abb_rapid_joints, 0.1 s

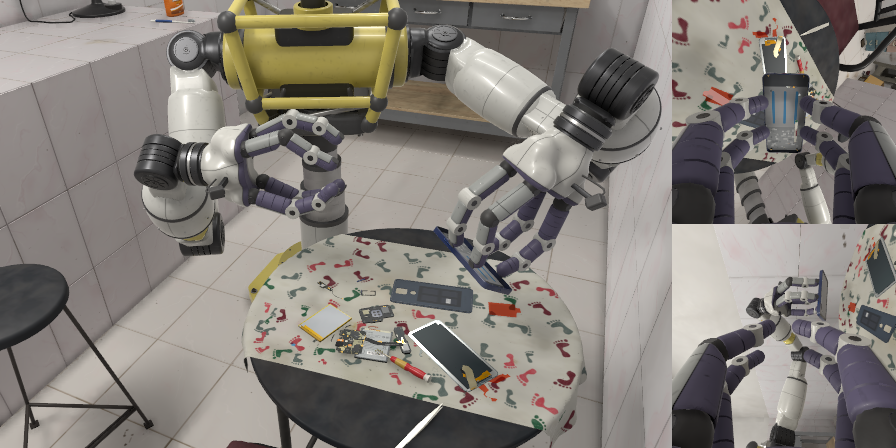R joints 38 -3 -7 112 -103 78 -33, 706 55 291, 18 98 3, 1 3 -100, 26, tips 29 -26 235, 29 26 235, -29 49 235, -29 -49 235. L joints 71 41 -34 89 -90 102 -24, 808 328 178, 13 -53 -84, 38 -75 53, 51, tips 29 38 234, 29 -39 234, -29 -39 234, -29 42 234. Torso joints 311. Camera 1579 92 733, -84 -3 -54, -2 100 -2
T_ROB_R: MoveAbsJ [38.0,-3.3,-6.8,111.5,-103.0,77.7,-33.4], vmax, fine, tool0;
T_ROB_R: g_MoveTo 26.2;
T_ROB_R: Set_thumb [29.5,-25.6,234.7];
T_ROB_R: Set_index [29.5,26.2,234.6];
T_ROB_R: Set_middle [-29.5,49.1,234.9];
T_ROB_R: Set_ring [-29.5,-48.9,234.6];
T_ROB_L: MoveAbsJ [71.0,40.8,-34.2,88.6,-90.2,101.9,-24.1], vmax, fine, tool0;
T_ROB_L: g_MoveTo 50.6;
T_ROB_L: Set_thumb [29.5,37.7,233.7];
T_ROB_L: Set_index [29.5,-38.5,234.1];
T_ROB_L: Set_middle [-29.5,-38.6,234.1];
T_ROB_L: Set_ring [-29.5,42.3,234.4];
Set_torso [310.9];

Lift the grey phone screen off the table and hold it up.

T_ROB_R: MoveAbsJ [38.0,-3.2,-6.7,111.6,-103.0,77.7,-33.3], vmax, fine, tool0;
T_ROB_R: g_MoveTo 26.0;
T_ROB_R: Set_thumb [29.5,-25.3,234.6];
T_ROB_R: Set_index [29.5,25.8,234.5];
T_ROB_R: Set_middle [-29.5,49.2,234.9];
T_ROB_R: Set_ring [-29.5,-49.0,234.6];
T_ROB_L: MoveAbsJ [77.9,41.4,-45.4,84.5,-92.6,102.3,-23.0], vmax, fine, tool0;
T_ROB_L: g_MoveTo 36.2;
T_ROB_L: Set_thumb [29.5,27.3,230.6];
T_ROB_L: Set_index [29.5,-20.2,228.7];
T_ROB_L: Set_middle [-29.5,-20.3,228.8];
T_ROB_L: Set_ring [-29.5,21.9,228.4];
